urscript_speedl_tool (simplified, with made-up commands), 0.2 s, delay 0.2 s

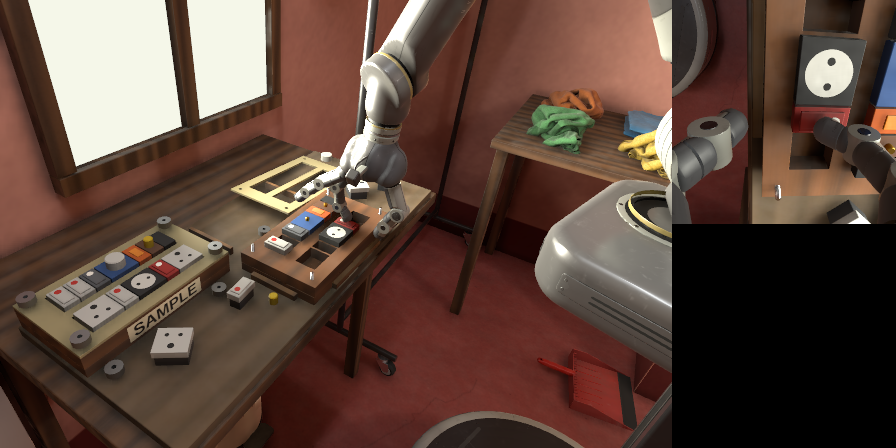R 82 475 711, -7 100 4, -85 -9 51, 49, tips 0 -40 176, 30 124 157, 0 33 175, -30 122 159. Camera 566, 4 57 82, 100 -7 0

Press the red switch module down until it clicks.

speedl(in_tool([-0.007, 0.007, -0.089, 0.00, -0.02, 0.08]), a=5)
rq_move(143)
set_thumb([0.000, 0.000, 0.000])
set_index([0.000, 0.000, 0.000])
set_middle([0.000, 0.012, -0.002])
set_ring([0.000, 0.000, 0.000])
